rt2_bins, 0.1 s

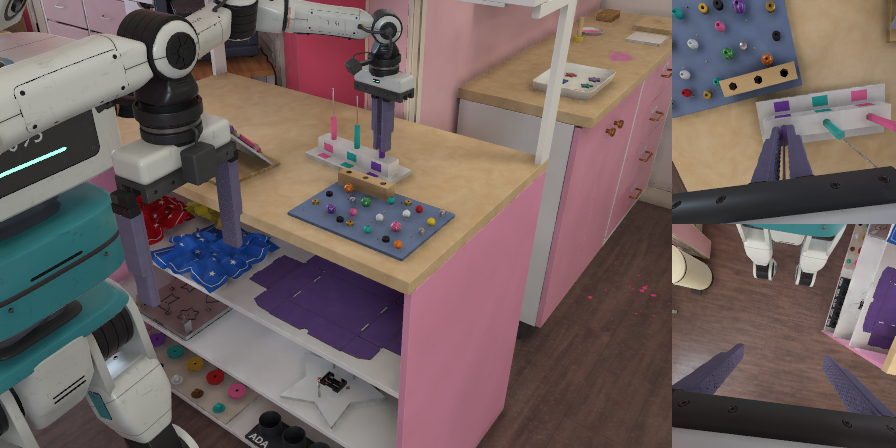R 371 37 235, 0 0 -100, 0 100 0, 128. L 223 753 77, 0 0 -100, -98 18 0, 11. Base. Camera 853 -380 665, -47 71 -52, 84 55 -1

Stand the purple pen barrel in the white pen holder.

0 128 128 128 128 128 128 0 128 128 128 128 128 128 205 128 128 128
